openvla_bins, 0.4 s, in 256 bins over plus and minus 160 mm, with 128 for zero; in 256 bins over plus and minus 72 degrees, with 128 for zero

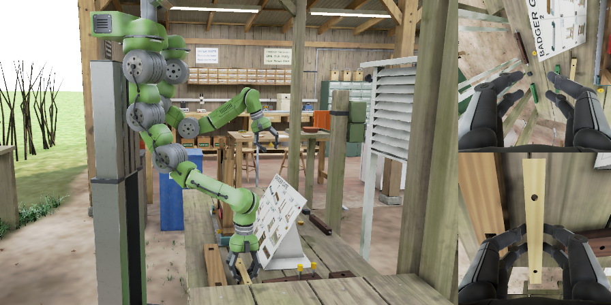R 47 405 1210, -1 98 18, 98 -3 18, 17, tips 19 -16 146, 18 18 146, -18 17 146, -18 -16 146. L 190 -25 1704, 39 89 22, -91 35 20, 37, tips 19 27 146, 18 -27 146, -18 -27 146, -18 28 146. Base. Camera 1364, 1 -98 -18

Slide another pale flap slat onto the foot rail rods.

135 73 155 128 122 126 5 128 128 128 128 128 128 128 128 128 128 128 128 128 128 128 128 128 128 76 128 128 128 128 128 128 128 128 128 128 128 128 128 128 128
